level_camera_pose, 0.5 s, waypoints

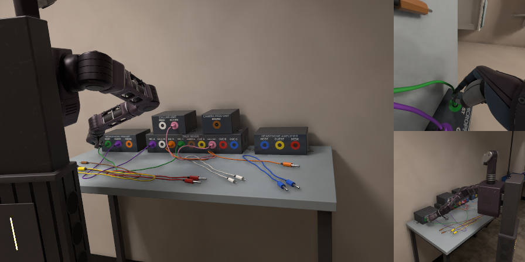R -470 316 1470, 27 63 73, -94 0 35, 0, tips 13 31 104, 14 47 105, 5 37 62, -8 34 55, -18 33 50. Base. Camera 363, -2 19 98, 100 8 0
R383579618527563573406500535000t500500500i500500500m500500500r500500500l500500500 B500500500

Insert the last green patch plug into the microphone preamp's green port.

R384579621t501506498i501494499m500500496r500500497l500500497
